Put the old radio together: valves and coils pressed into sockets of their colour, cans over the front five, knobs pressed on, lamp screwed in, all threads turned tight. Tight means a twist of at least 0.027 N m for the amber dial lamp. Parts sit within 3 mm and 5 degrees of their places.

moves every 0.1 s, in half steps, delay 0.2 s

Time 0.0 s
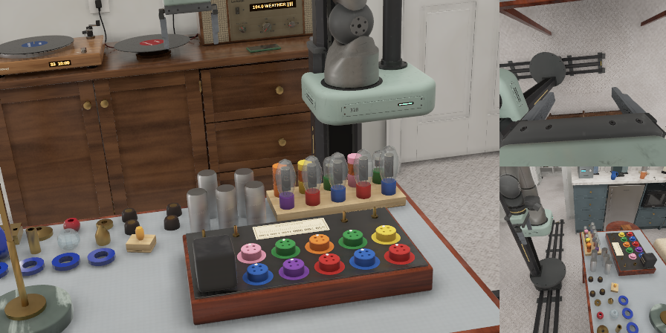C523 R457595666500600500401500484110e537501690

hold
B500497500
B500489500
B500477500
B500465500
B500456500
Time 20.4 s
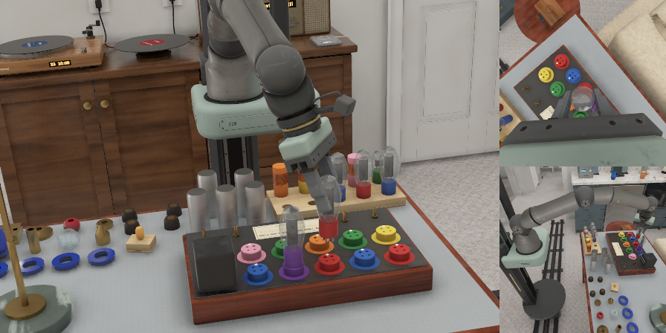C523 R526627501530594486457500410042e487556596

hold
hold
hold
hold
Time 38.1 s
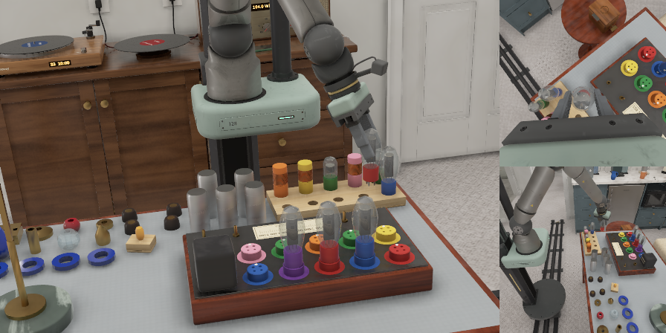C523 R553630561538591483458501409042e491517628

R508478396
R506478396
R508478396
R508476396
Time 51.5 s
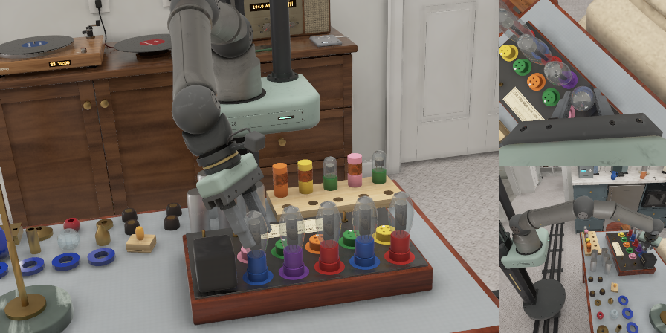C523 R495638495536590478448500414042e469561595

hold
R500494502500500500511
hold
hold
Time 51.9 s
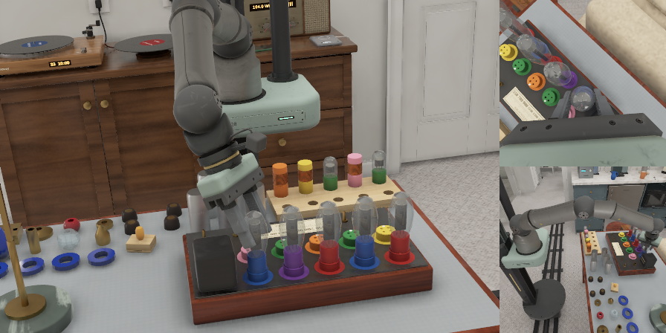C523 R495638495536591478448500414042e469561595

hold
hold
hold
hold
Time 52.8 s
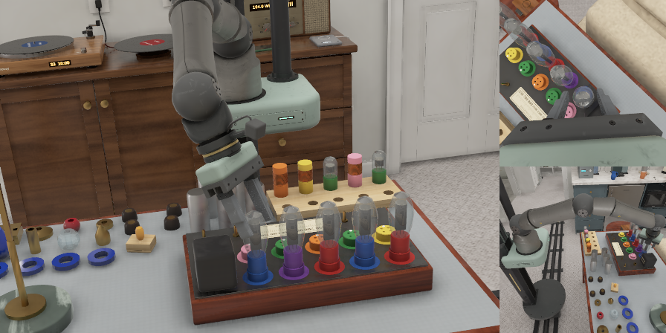C523 R496630496536591478448500414053e469557596

R509458591507500511500
R510484603509498515500
R510502607509498515500
R514510607509500513500
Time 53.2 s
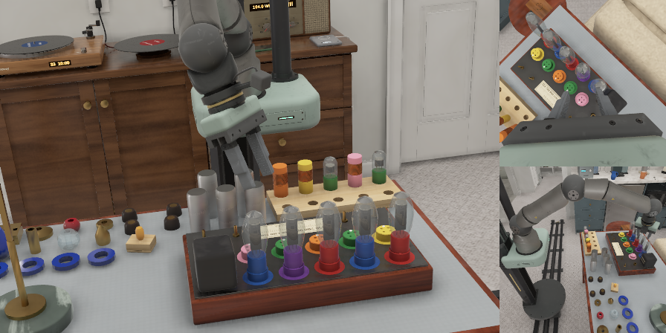C523 R497616509532593481448500415050e470538607

R514512609509500513496
R514512607509498513500
R512512607509498513500
R512510607507500513500
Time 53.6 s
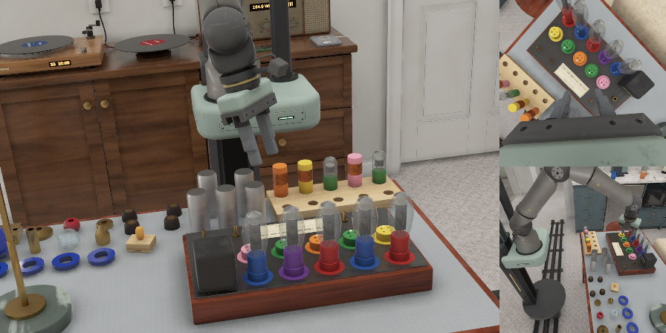C523 R500617533522597487448500414046e474522622

R512510607507500513497
R512512607509498513500
R512514607509498513500
R512520605511498515500
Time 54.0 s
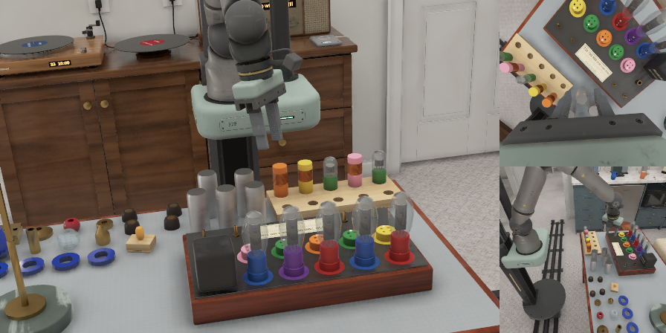C523 R503619557512599492449499414043e479511635

R511534599511500517500
R510558579507500511500
R508576559504500504497
R503574534502500500497
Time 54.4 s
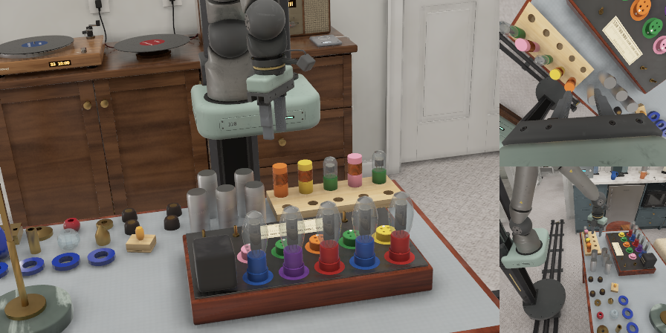C523 R505625580501600499450500414043e484506645

R503560516
R500538504
R500522500
hold
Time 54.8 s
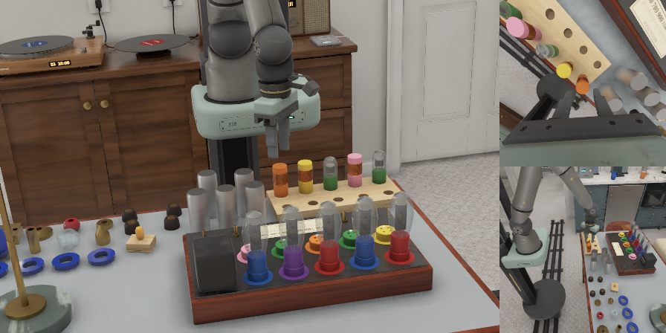C523 R507640589500600500450500414040e486509640

hold
hold
hold
hold
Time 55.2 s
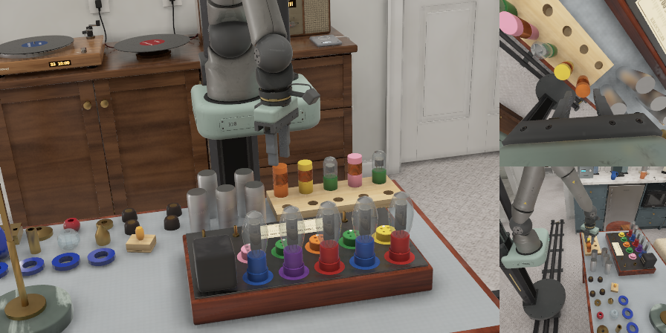C523 R507643589500600500450500414040e487510637

R500518500
R500536500
R502544498
R500544500
R500536500
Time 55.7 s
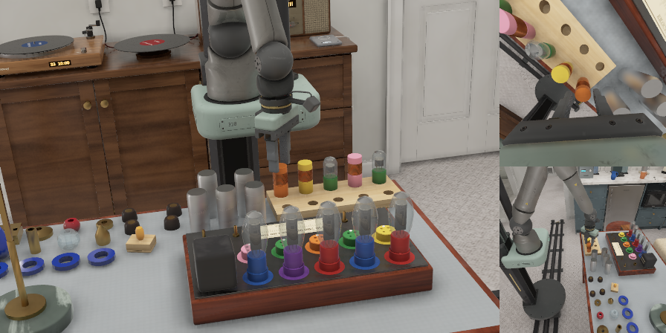C523 R507648589500600500450500414040e488512634

R500526500
R500512500
hold
hold
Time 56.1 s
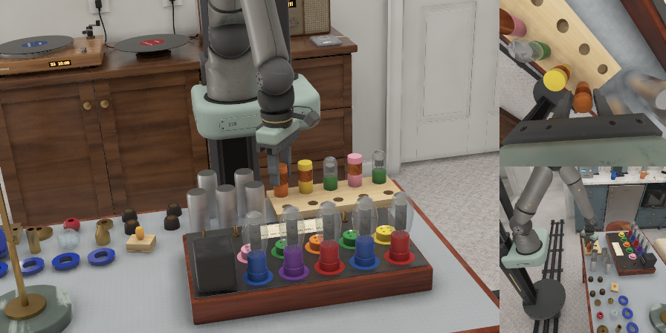C523 R507655589500600500450500414040e489516628

R500500500500500500460
hold
hold
hold
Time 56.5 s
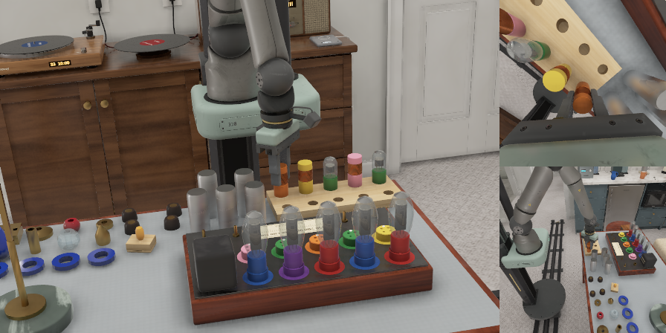C523 R507655589500600500450500414030e489517628

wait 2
R500474498
R500446494
R506430474
R512430449
R516446425
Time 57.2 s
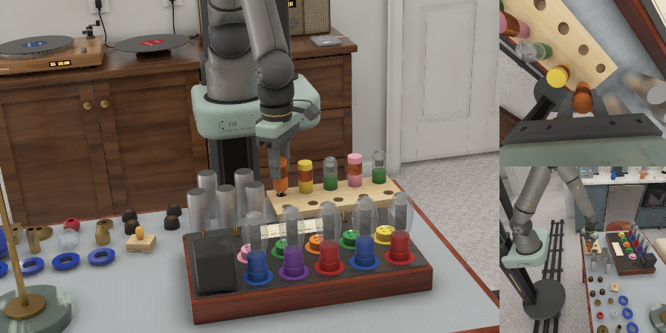C523 R507649588500600500450500414030e488514632

R521466409
R523478403
R521478403
R521478401498502500500
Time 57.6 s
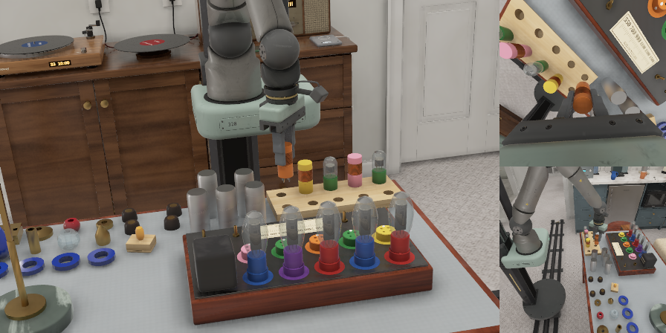C523 R510637573500600501450501414030e487514632

R521478401
R521478403
R521478401
R521478401
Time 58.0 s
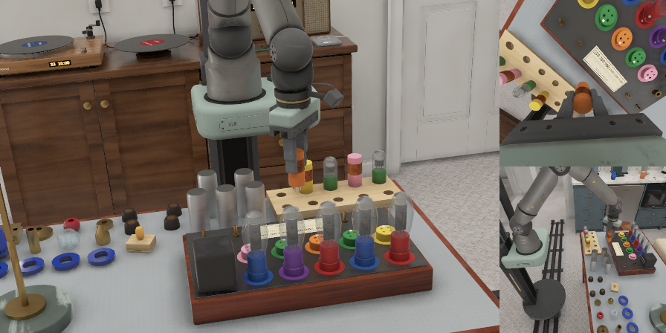C523 R515632551500600501449501414030e489522621

R521482403
R521502409
R518524421498502500500
R510540451
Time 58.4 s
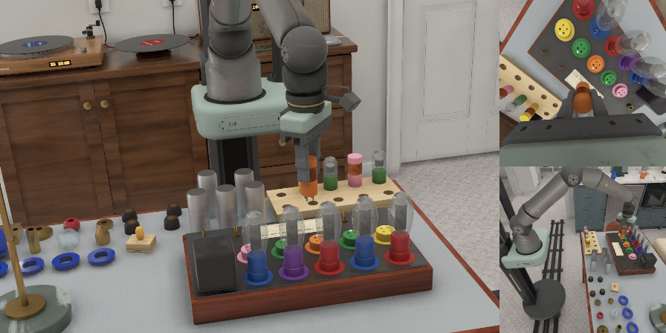C523 R519627530500600501449501414030e492536609

R503544480
R500532496
R500518500500500500500
R500508500
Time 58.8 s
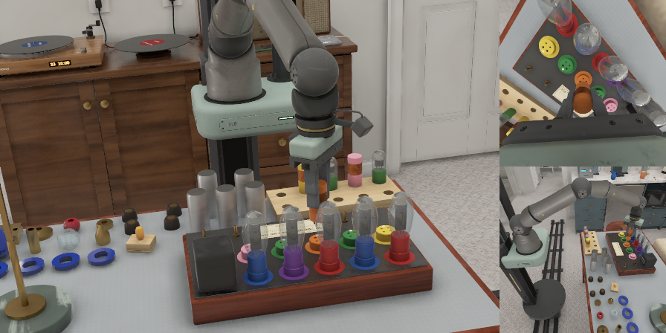C523 R522635518500600500448500414030e496549601

hold
hold
hold
hold
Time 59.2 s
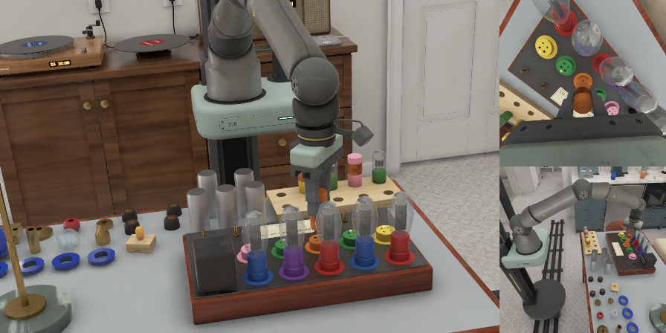C523 R522638518500600500448500414030e496551600

R500504500
R500510500
R500514500
R500518500
R500524500
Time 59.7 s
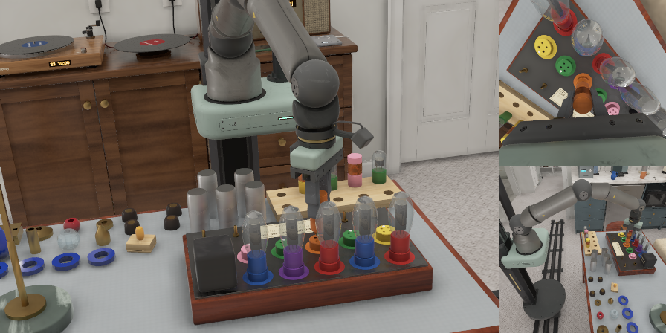C523 R522639518500600500448500414030e496551600

R500528500
R500534500
R500540500
R500540500
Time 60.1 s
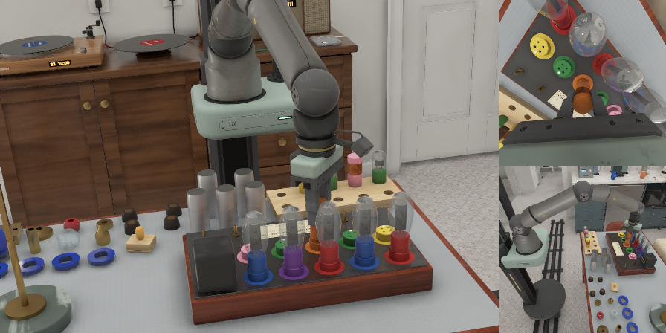C523 R522643518500600500448500414030e496553599

R500530500
R500514500
R500498500
R500494500
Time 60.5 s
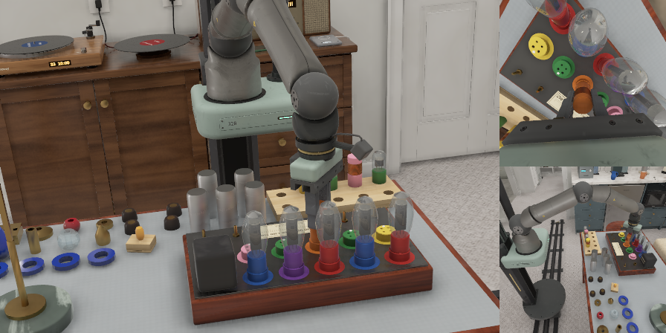C523 R522644518500600500448500414030e496554598

hold
hold
R500494500500500500511
hold
hold
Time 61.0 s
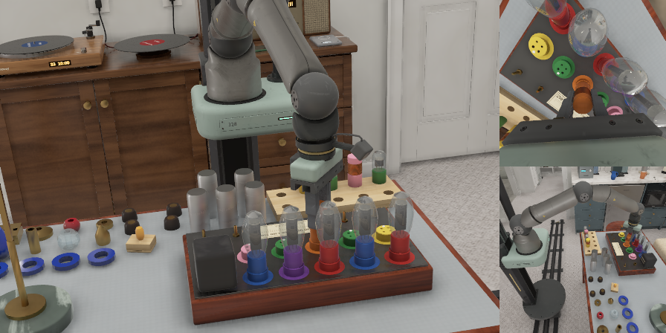C523 R522644518500600500448500414030e496553599

hold
hold
hold
R500472500
R500442502
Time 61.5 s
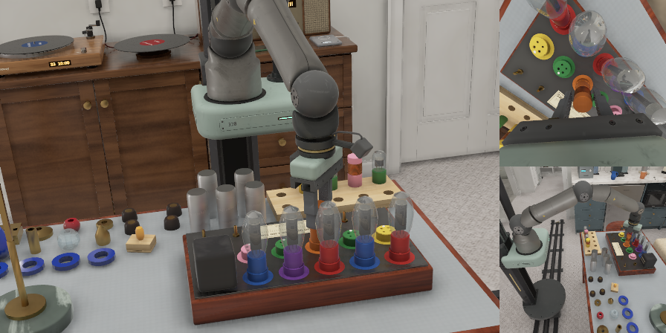C523 R522643518500600500448500414041e496553599

R502416504
R501404510
R506406533
R510420557
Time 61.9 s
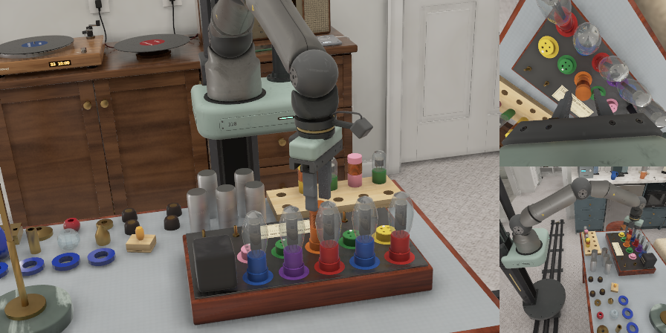C523 R522632518500600500448500414041e495548601

R514454579
R515486595
R517510602
R517524602
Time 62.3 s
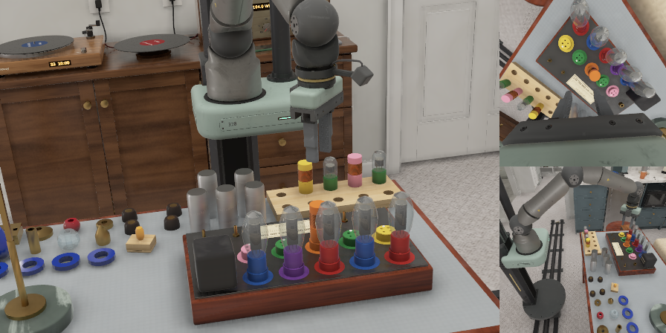C523 R524615530500600500448500414041e494532612

R515530601502498500500
R515530601
R517530602
R517530602
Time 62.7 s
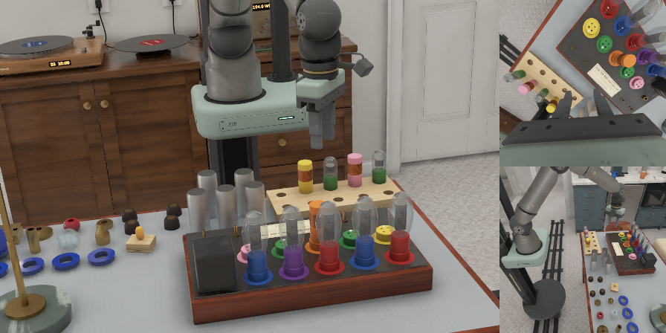C523 R527619552500600500449500414041e494519626

R517528600500498500500
R517530600
R515538595
R514548583
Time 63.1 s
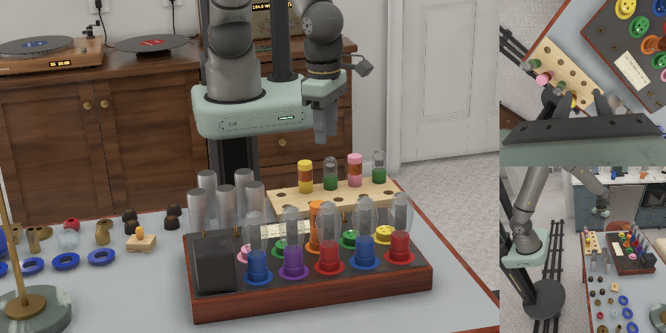C523 R531626575500600500449500414041e495512637

R510552555
R504550526
R501538510
R500522502
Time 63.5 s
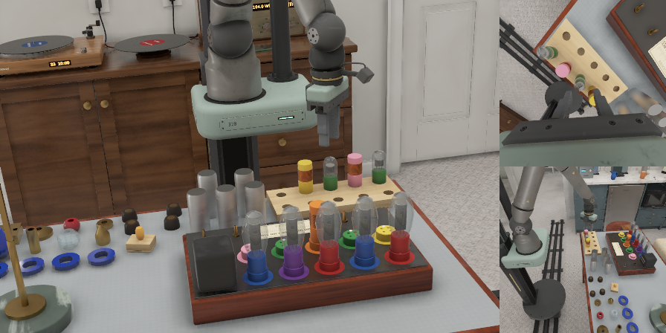C523 R534636592500600500450500413041e497510641

R500508500
hold
hold
hold
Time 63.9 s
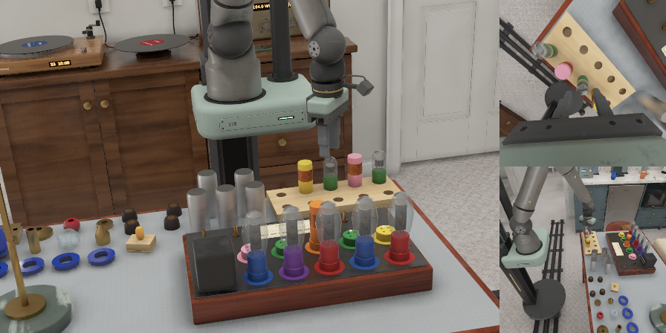C523 R534642593500600500450500414041e499512638

hold
R500518500
R500538500
R500550500
R500550500
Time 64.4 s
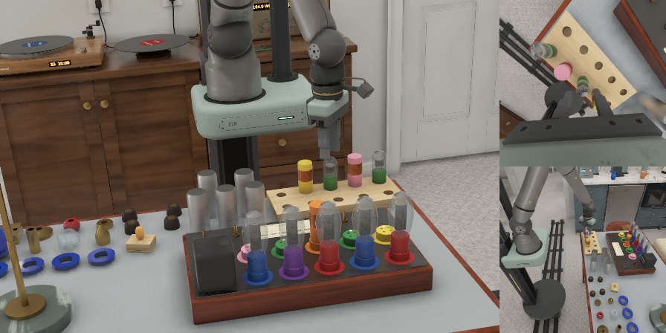C523 R534644594500600500450500414041e500513637

R500540500
R500526500
R500512502
R500504500
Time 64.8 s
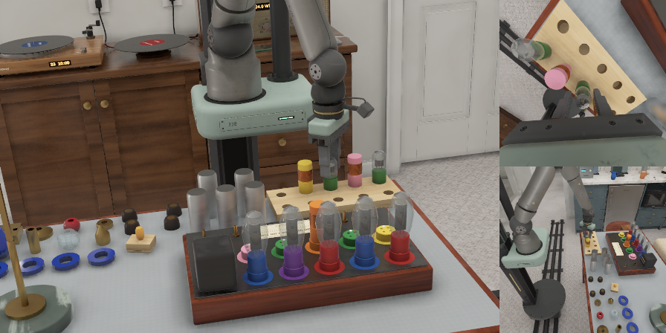C523 R534654594500600500450500414041e503518631

hold
R500500500500500502460
hold
R500500500
hold
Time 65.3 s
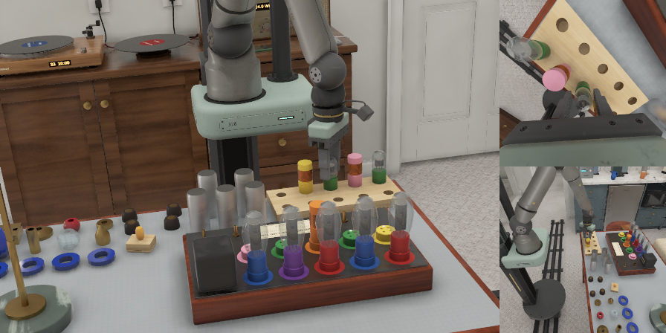C523 R534655594500600500450500414041e505519630

hold
hold
R500474498
R498446494
R490430475
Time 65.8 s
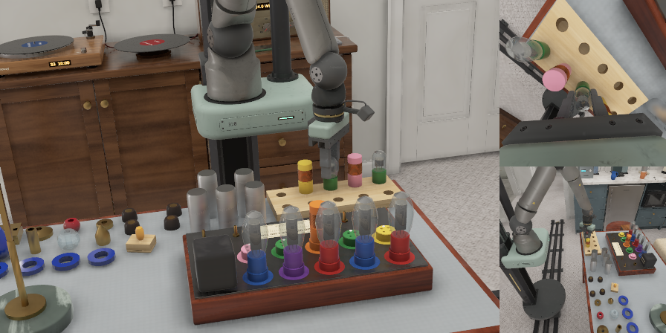C523 R534655594499600500450500414030e505519630

R482432451
R475448426
R470468414
R467480407
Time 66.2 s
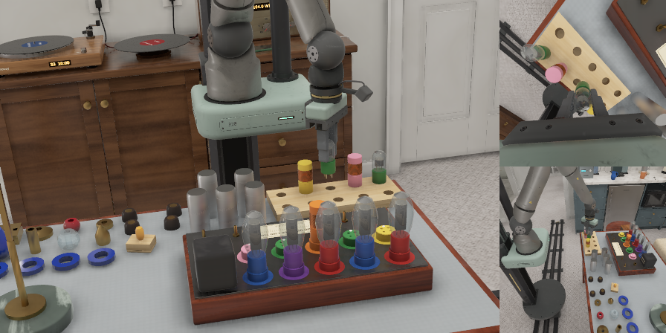C523 R532641588500600500450500413030e498513635

R465480405
R465480405
R467482405
R467482405498502500500
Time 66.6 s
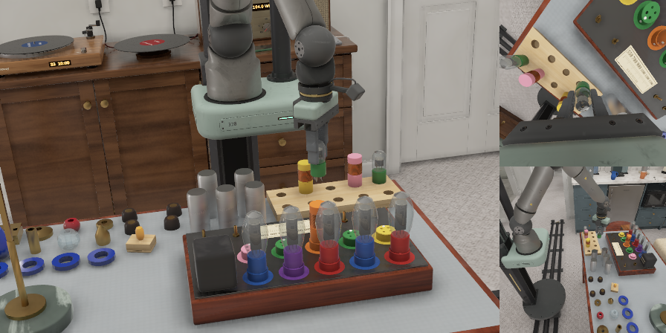C523 R525635568500600500450500413030e494517628

R467480405
R467480405
R467482407
R467482407
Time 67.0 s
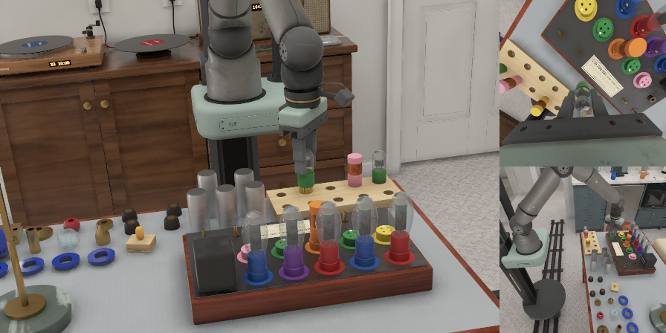C523 R517631547500600500449500414030e490524619

R469484407
R470506414500502500500
R473528428
R485542455
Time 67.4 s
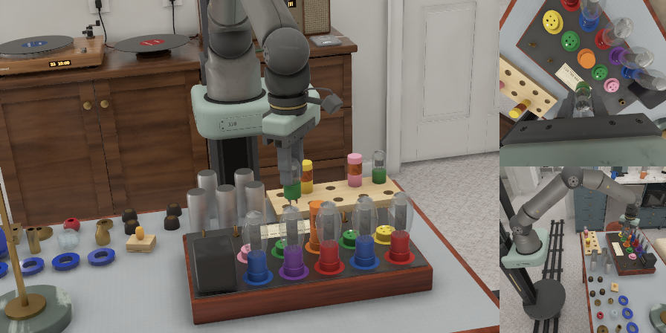C523 R510627526500600500449500414030e488536608

R495544482
R500534496
R500518500
R500508502
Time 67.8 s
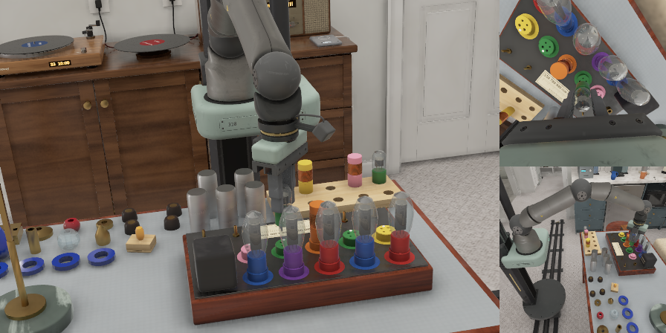C523 R506635516500600500448500414030e488549600

hold
hold
hold
hold
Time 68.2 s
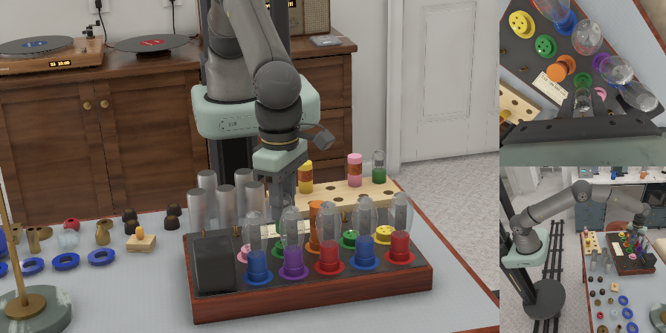C523 R506637516500600500448500414030e488550599

hold
hold
hold
R502500500
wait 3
R500504500
R500510500
R500516500500502500500
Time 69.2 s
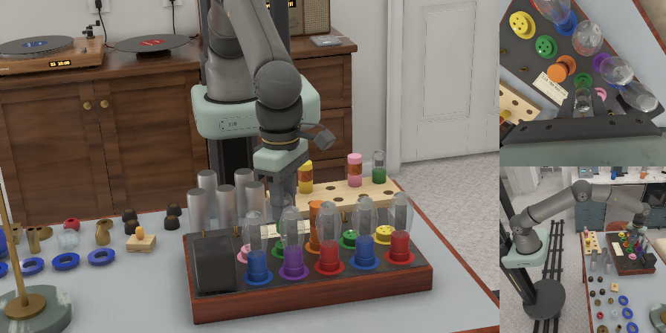C523 R507637516500600500448500414030e488550599

R500518500
R500522500
R498528500
R498542500
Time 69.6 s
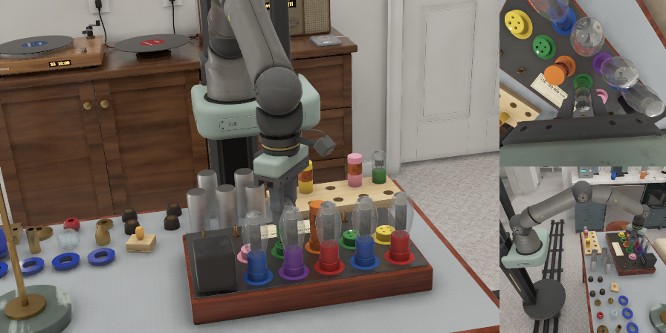C523 R507641516500600500448500415030e488551599

R498554500
R500558500
R500554500
R500540500
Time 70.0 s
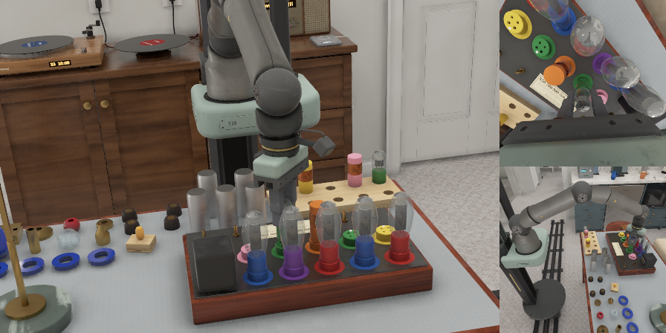C523 R507641516500600499448499415030e488551599

R498524500
R498520500
hold
hold
